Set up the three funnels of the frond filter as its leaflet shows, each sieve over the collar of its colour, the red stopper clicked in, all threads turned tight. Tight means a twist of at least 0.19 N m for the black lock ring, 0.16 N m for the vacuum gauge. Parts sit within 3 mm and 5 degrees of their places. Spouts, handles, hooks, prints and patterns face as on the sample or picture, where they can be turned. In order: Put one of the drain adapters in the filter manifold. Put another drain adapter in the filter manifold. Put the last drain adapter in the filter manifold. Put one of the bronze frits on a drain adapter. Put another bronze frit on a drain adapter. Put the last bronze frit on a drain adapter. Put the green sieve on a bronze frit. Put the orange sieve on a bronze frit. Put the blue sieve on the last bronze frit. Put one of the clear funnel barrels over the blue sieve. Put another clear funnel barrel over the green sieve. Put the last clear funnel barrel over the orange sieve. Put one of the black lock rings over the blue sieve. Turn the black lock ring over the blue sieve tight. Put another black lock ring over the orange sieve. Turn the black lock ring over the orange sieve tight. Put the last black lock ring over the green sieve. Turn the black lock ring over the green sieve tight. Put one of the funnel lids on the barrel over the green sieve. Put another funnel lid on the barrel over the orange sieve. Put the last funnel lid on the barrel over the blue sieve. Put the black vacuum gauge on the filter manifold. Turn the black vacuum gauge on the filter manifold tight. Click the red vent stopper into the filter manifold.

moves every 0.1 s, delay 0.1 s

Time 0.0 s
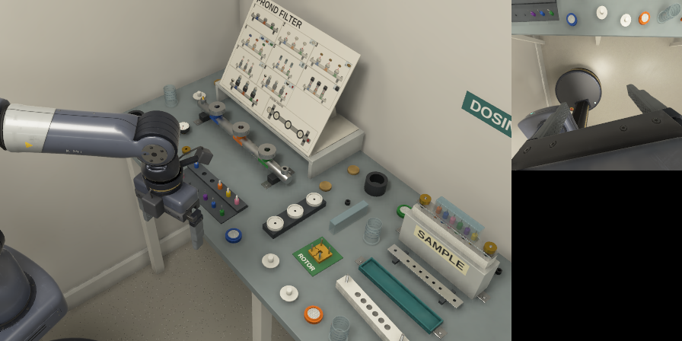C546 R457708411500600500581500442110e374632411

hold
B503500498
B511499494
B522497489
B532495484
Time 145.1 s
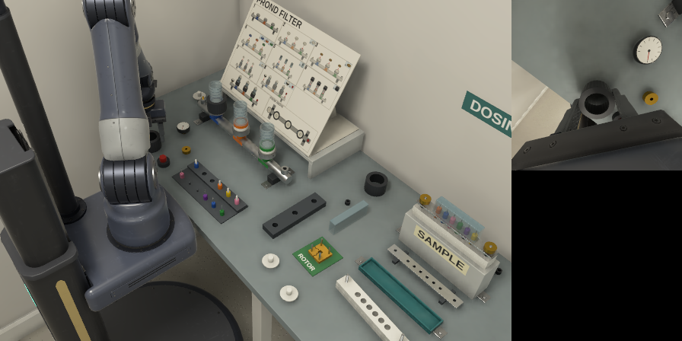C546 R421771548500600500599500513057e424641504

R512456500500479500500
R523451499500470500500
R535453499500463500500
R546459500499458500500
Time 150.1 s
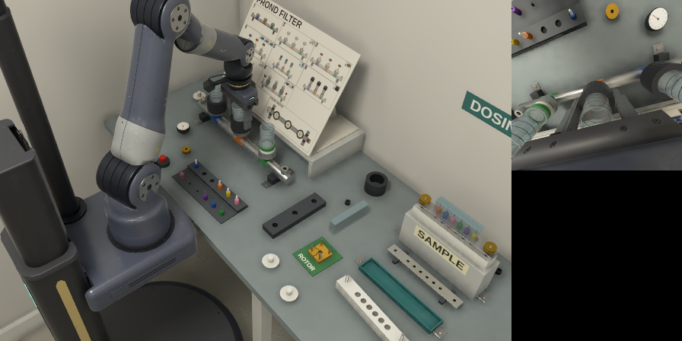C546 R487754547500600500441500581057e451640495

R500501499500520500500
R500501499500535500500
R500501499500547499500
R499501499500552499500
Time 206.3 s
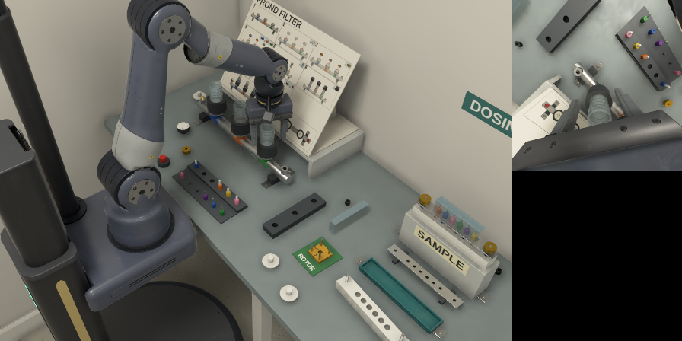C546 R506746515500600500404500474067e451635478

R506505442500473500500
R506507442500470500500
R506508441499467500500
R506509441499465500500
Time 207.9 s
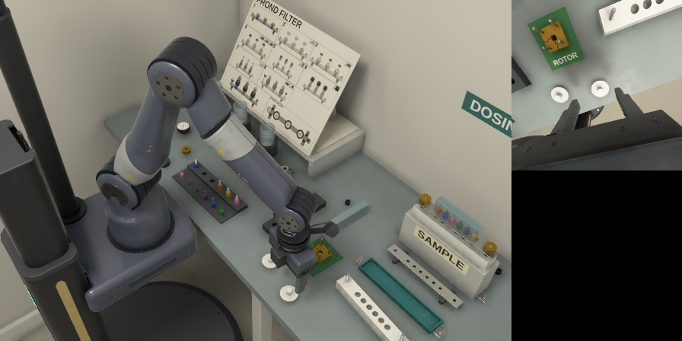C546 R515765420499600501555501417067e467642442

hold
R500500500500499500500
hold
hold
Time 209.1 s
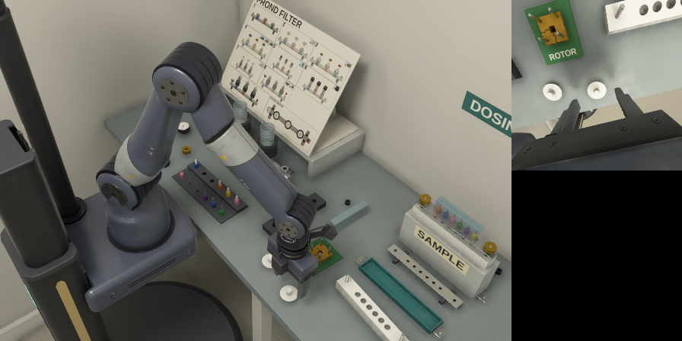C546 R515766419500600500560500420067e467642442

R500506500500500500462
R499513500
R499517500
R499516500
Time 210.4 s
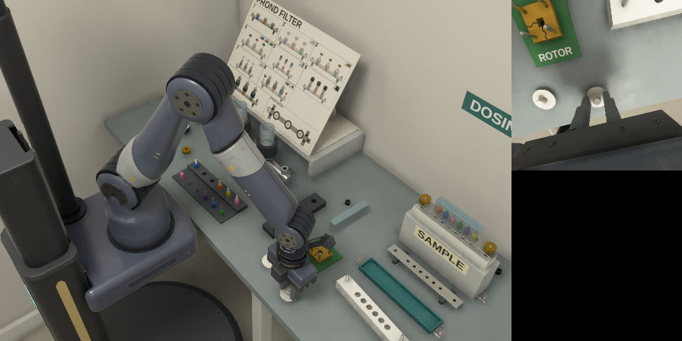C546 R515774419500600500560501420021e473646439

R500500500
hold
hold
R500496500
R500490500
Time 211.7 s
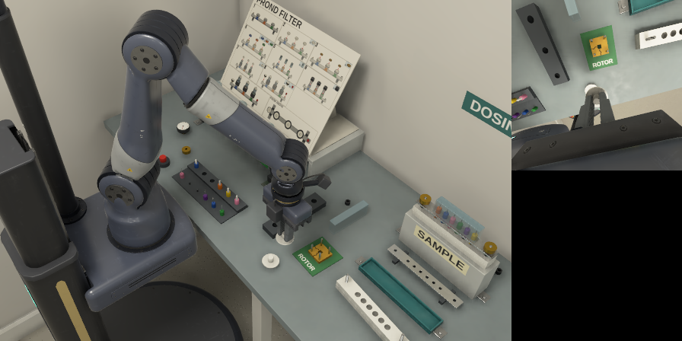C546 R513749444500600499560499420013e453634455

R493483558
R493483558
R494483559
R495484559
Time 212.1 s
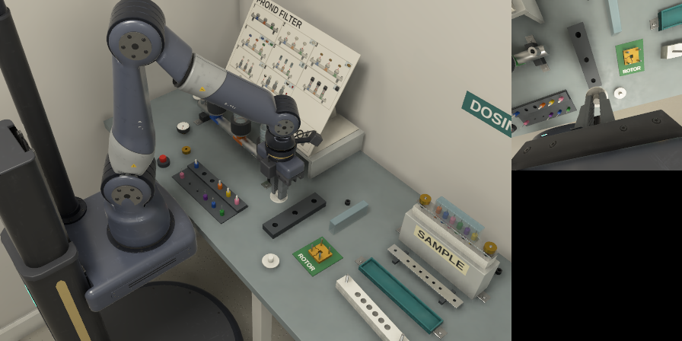C546 R510741473500600499560499420013e443631463

R495485557
R494484559
R494484558
R494485559
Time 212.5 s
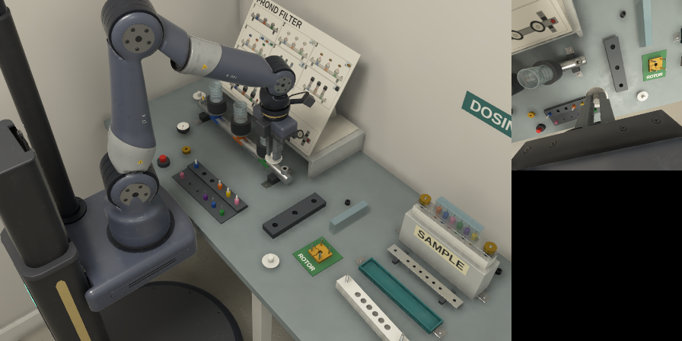C546 R508734495500600499560499420013e442631467

R495488556501500500500
R495491552
R496495541
R498500528
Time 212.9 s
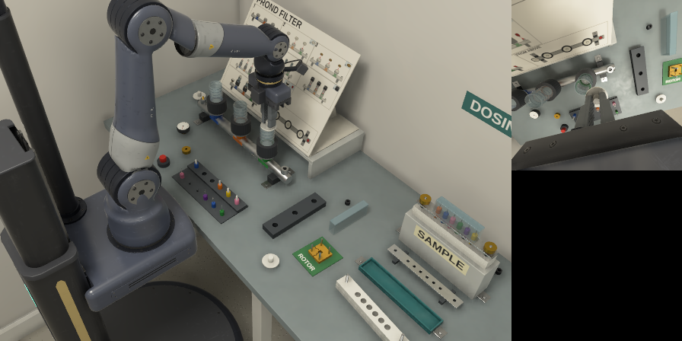C546 R505729520500600499560500420013e445633475

R499503514
hold
hold
hold
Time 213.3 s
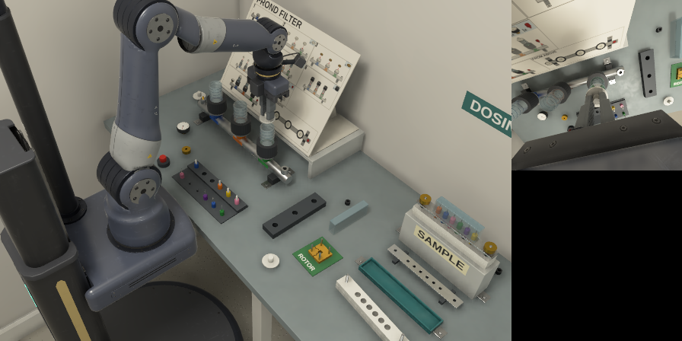C546 R505730524500600500560500420013e446633477

hold
hold
R501500498
hold
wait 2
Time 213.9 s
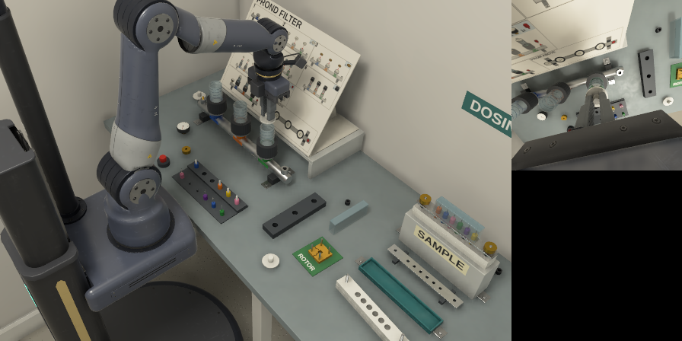C546 R505730523500600500560500420013e447633477

R499506500
R498512500
R499513500
R499511499
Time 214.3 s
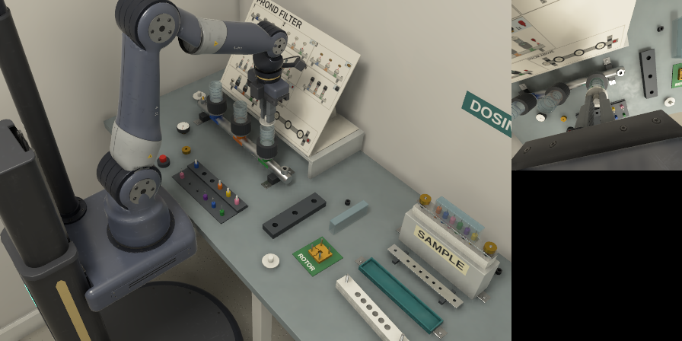C546 R505733524500600500560500420013e447634478

R500508499
R500504499
R500502499
hold
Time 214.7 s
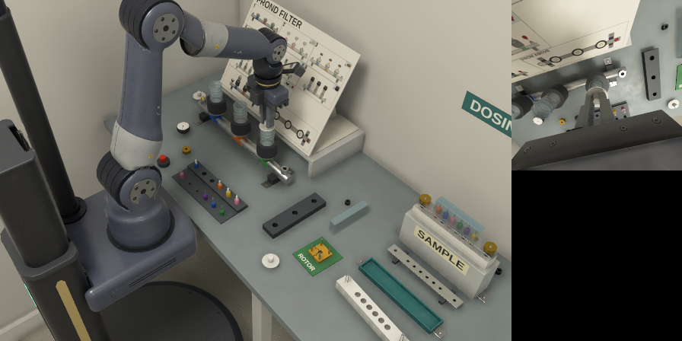C546 R505737524500600500560500420013e449634479

hold
R500500499500500500517
hold
hold
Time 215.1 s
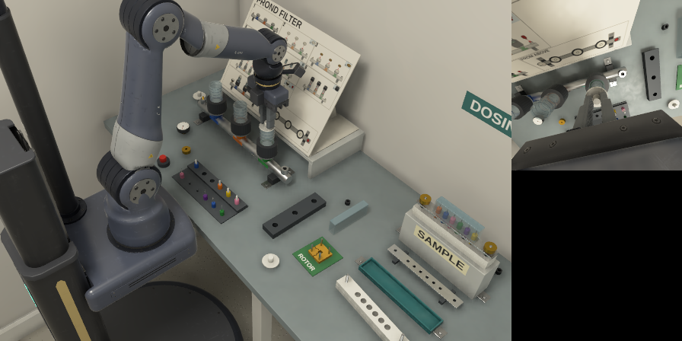C546 R505737524500600500560500420021e449634479

hold
R499498500
R500492500
R500485497
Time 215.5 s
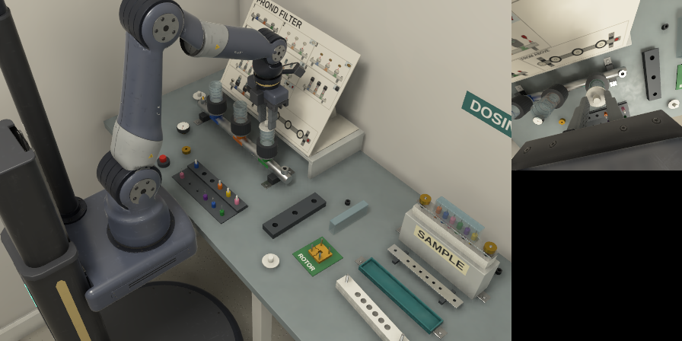C546 R505736524500600500560500420030e449634479

R500485485
R501489471
R501501456
R501512445
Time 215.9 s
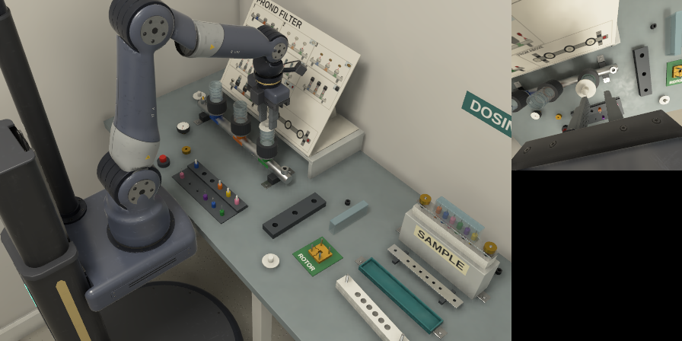C546 R505731515500600500560500420030e445633474

R501520441
R501523442
R501525442
R501526442
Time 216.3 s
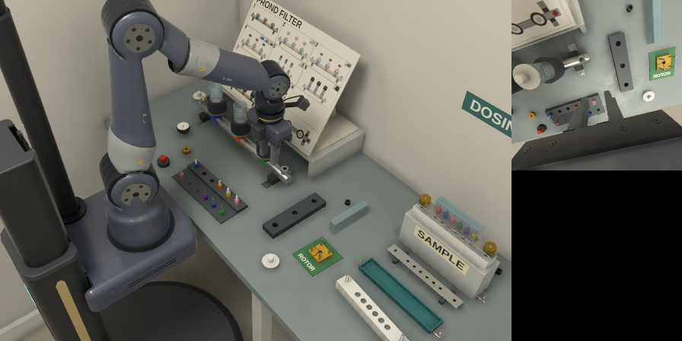C546 R505740490500600501560501420030e442631467

R501526442
R501526442
R501526443
R501528445
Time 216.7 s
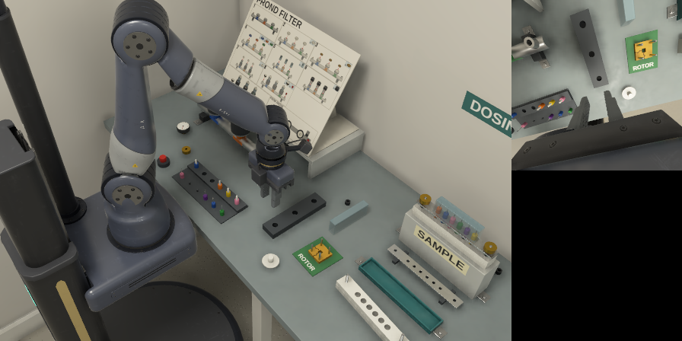C546 R505753462500600501560501420030e448632461

R501528449
R501526455
R501520470
R501515483
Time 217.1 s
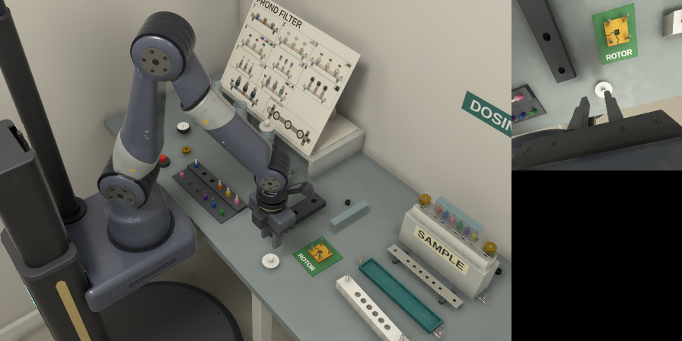C546 R505763445500600501560501420030e457635455

R501508493
hold
hold
hold
hold
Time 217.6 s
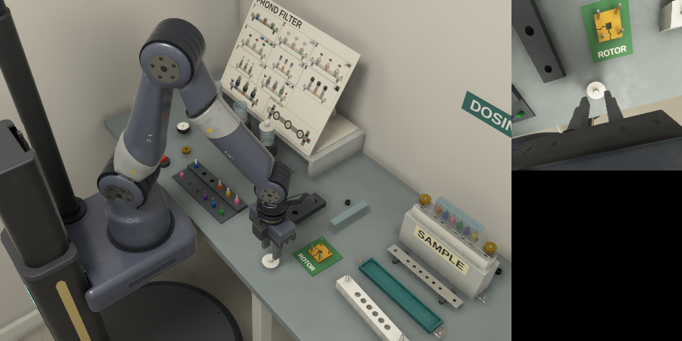C546 R506766442500600500560500420030e461637453

hold
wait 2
R500506501
R499513501
R499516501
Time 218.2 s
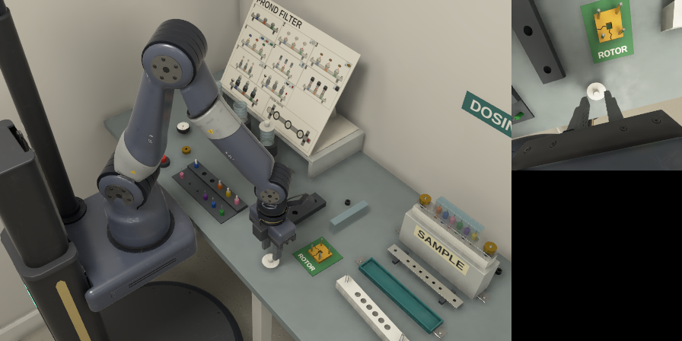C546 R506769442500600500560500420030e463638452

R499516500
R499512500
R499507500
R500503500
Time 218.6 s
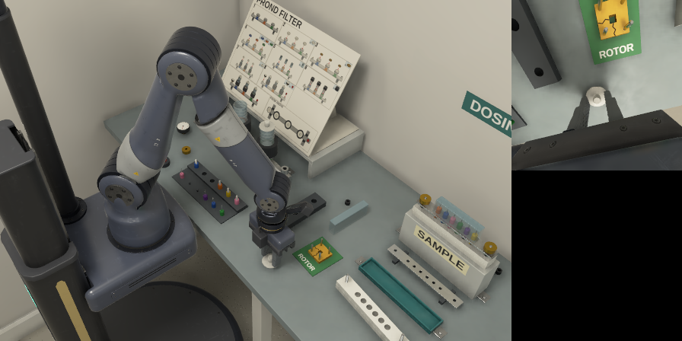C546 R505774442500600500560500420030e468640451

hold
hold
hold
R499500500500500500480
hold
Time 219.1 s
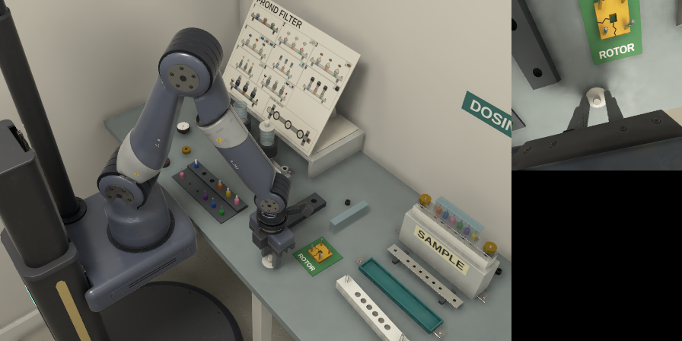C546 R506775442500600500560500420030e468641451

hold
R500499500
hold
hold
R500496500500500500497
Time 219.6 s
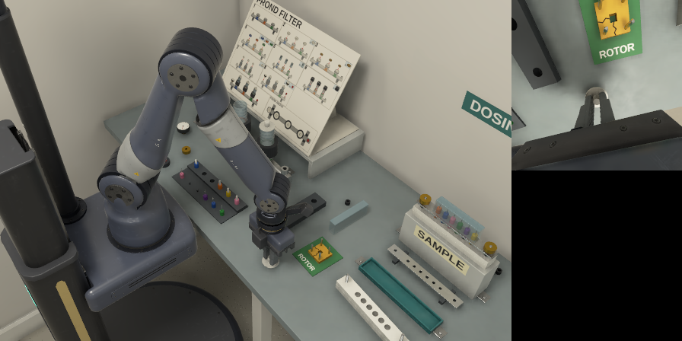C546 R505774442500600500560500420013e468641451

R500489501500500500497
R499478505500500500497
R497466513500500500506
R495461526
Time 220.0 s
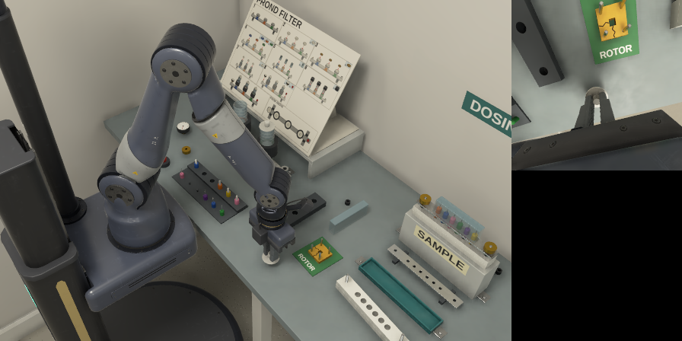C546 R505769443500600500560500420013e464638453

R492462539
R491466548
R490473553
R490479555
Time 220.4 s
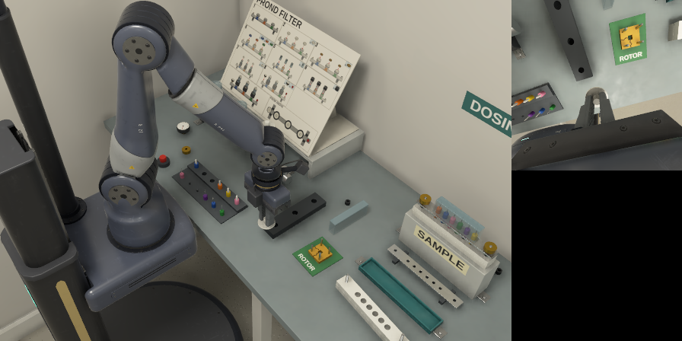C546 R502752462500600499560499420013e443631462

R490481558
R490483558
R489483559
R489483560
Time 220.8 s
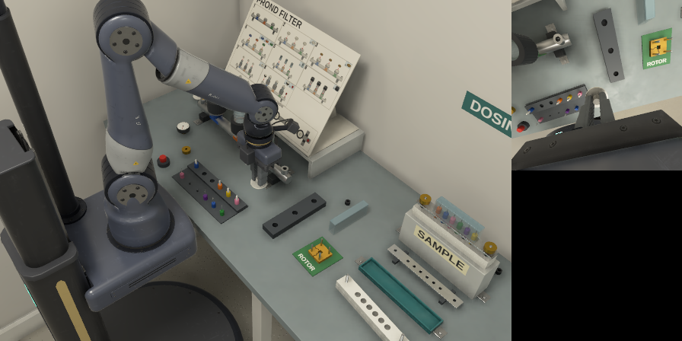C546 R498745483500600499560499420013e438631464

R490484559
R490485559
R490484559501500500500
R490485558
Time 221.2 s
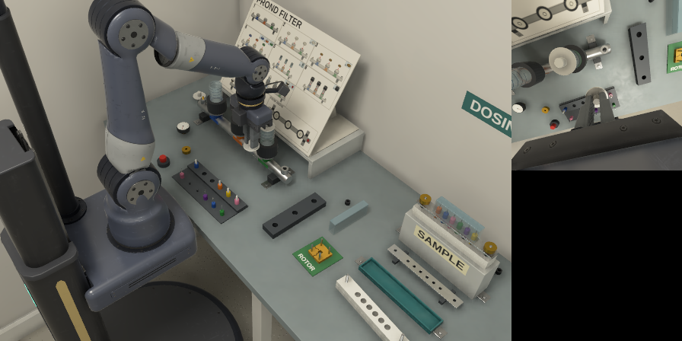C546 R494737509500600499560499420013e438631469

R490486560
R490488557
R491490553
R492495543
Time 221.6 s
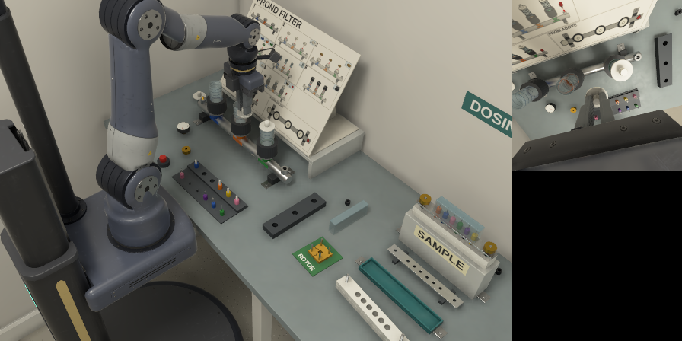C546 R489730537500600499560499420013e442633481

R495501526
R498503513
R500502505
hold
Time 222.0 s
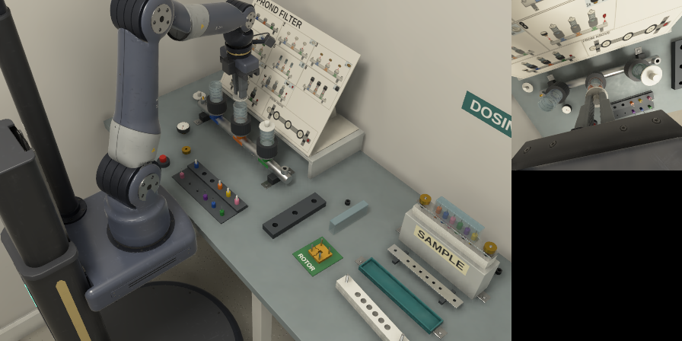C546 R487730548500600500560500420013e444635486

hold
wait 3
R500499498
hold
hold
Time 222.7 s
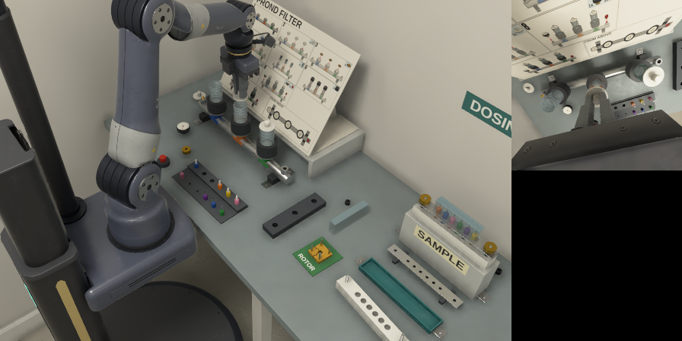C546 R487730548500600500560500420013e444635485

hold
R499506499
R498513499
R498514499
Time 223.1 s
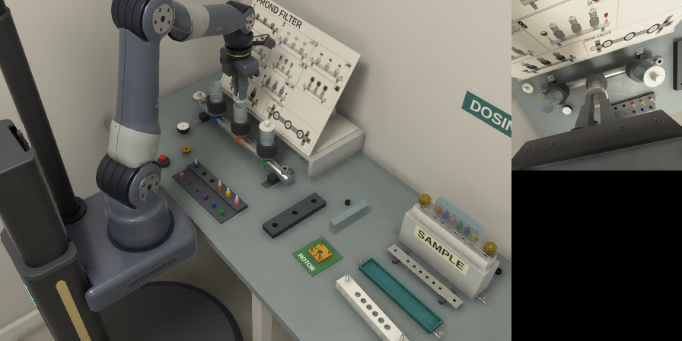C546 R487732547500600500560500420013e444635486

R499511499
R500507499
R500505499
hold
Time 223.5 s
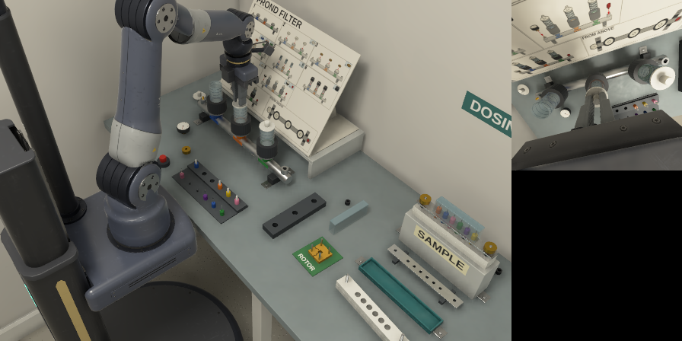C546 R487737547500600500560500420013e445636488

R500500499
hold
hold
R500499499500500500517
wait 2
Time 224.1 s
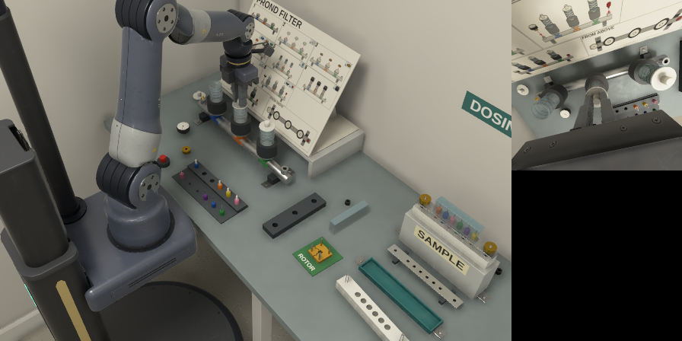C546 R487737547500600500560500420020e445636488

hold
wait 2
R500496499
R500489499
R497480505
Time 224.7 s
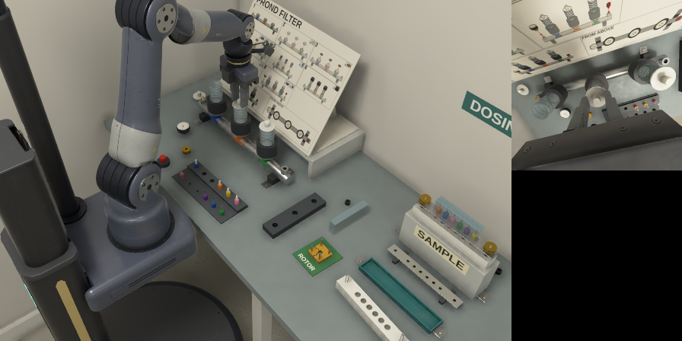C546 R487737547500600500560500420030e445636487

R491474516500498500500
R482478529500497500500
R474488543500496500500
R469499551500494500500
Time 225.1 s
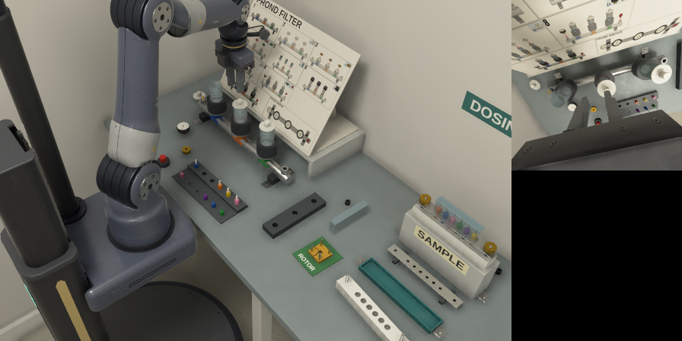C546 R483727554500600500562500421030e443635488

R468506553500493500500
R469511552501493500500
R470515550501493500500
R470521548501493500500
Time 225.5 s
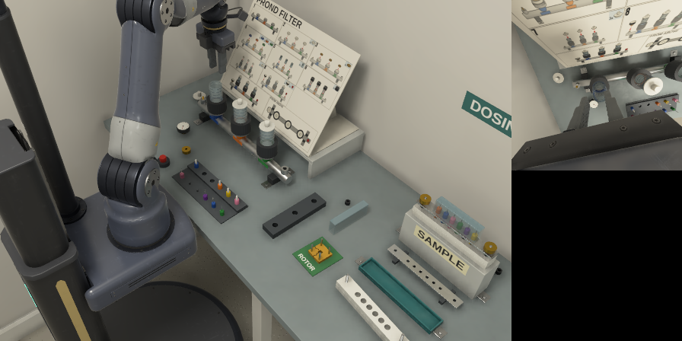C546 R470729578500600500569499428030e442642503

R472527546501493501500
R475536541501492501500
R480544534501492500500
R485550526501493500500
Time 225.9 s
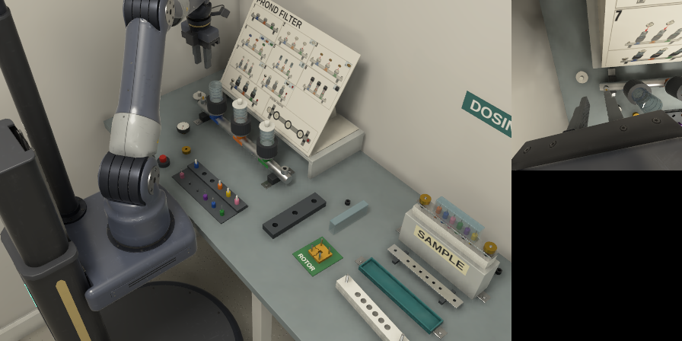C546 R458741598500600500577500436030e440653521

R491550515501494500500
R495542507501495500500
R498529502500496500500
R500515500
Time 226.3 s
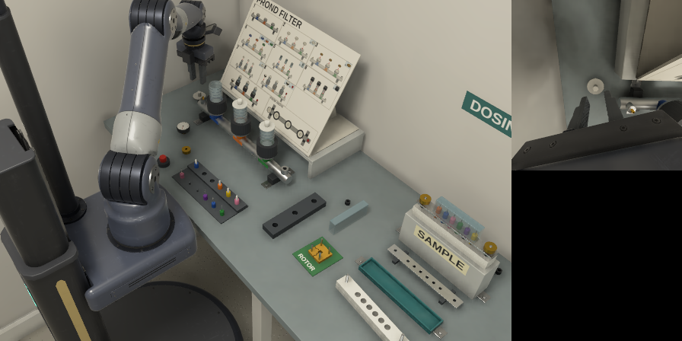C546 R453762607500600500582500443030e439665532

R500505499501499500500
hold
hold
hold
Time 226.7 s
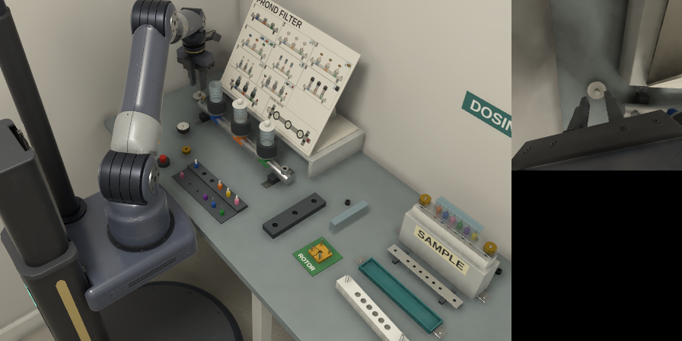C546 R452766607500600500584500445030e439667533

R501505499
R501512499
R500516499
R500515499
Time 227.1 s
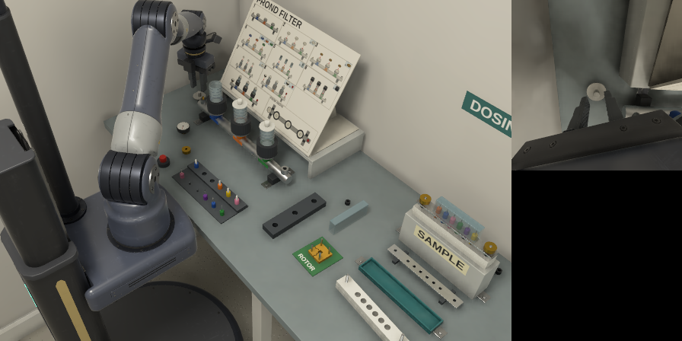C546 R453769607500600500584500445030e440668534

R500511498
R500506499
R500502499
hold
